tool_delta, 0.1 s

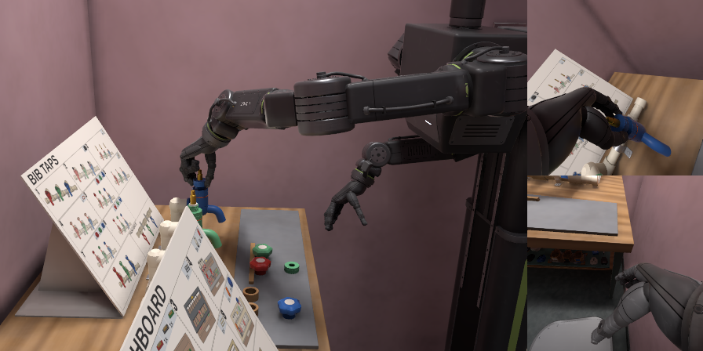R 231 595 1328, 8 84 -53, -88 31 36, 81, tips 13 -10 103, 18 89 104, 3 90 105, -11 90 102, -24 88 86. L -134 430 1181, 1 100 -2, 90 -2 -44, 23, tips 12 -20 104, 20 -56 106, 5 -56 105, -8 -34 50, -18 -33 45. Camera 570, 1 33 94, 100 -3 0

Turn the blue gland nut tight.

R500500500 L500500500502500566485t502481494i498511497m500510496r500499498l500499498
